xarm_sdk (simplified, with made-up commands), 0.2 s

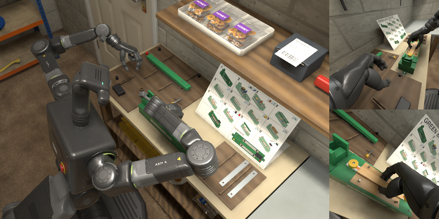R 442 -16 875, -1 4 -100, 98 19 0, 19, tips 15 29 124, 24 63 125, 7 63 125, -10 43 56, -22 42 51. L 418 310 948, -12 -51 -85, -85 49 -18, 35, tips 15 -22 124, 23 -72 125, 6 -72 125, -10 -40 66, -22 -39 59. Base. Camera -15 -746 2000, 32 55 -77, 86 -51 0
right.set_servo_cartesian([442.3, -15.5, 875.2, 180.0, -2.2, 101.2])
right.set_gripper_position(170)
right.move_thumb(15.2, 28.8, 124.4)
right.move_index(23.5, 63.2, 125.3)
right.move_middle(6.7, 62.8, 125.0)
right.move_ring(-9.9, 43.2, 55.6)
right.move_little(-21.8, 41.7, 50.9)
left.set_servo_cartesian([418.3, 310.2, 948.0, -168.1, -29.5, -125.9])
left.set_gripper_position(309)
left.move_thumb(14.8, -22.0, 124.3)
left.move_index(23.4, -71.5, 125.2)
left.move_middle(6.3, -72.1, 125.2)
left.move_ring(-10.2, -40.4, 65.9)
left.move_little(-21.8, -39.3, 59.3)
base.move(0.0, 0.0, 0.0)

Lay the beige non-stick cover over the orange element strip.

right.set_servo_cartesian([442.4, -16.4, 875.1, 179.7, -1.8, 101.2])
right.set_gripper_position(161)
right.move_thumb(15.2, 27.8, 124.4)
right.move_index(23.7, 64.2, 125.3)
right.move_middle(6.5, 63.9, 125.1)
right.move_ring(-10.0, 42.6, 55.8)
right.move_little(-21.0, 40.9, 51.4)
left.set_servo_cartesian([418.6, 310.3, 947.7, -168.1, -29.5, -125.9])
left.move_thumb(14.6, -22.3, 124.3)
left.move_index(23.4, -71.1, 125.2)
left.move_middle(6.3, -71.7, 125.2)
left.move_little(-21.5, -39.3, 59.4)
base.move(0.2, 0.0, 0.0)
